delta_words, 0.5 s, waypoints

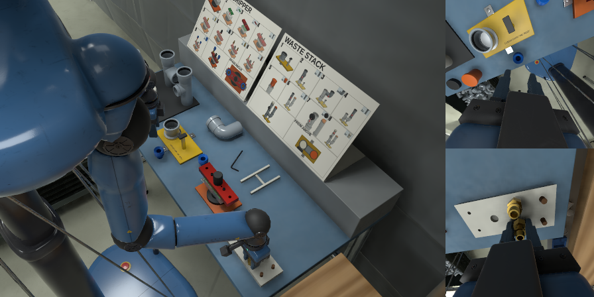R 85 1170 536, 0 100 0, 55 0 -83, 26. L -241 1043 961, 0 100 0, -2 0 -100, 39. Base. Camera 1204, 0 77 64, 100 0 0

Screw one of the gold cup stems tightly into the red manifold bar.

R left 15 up 82 away 34 ccw 29 close 26 L right 0 B500500500
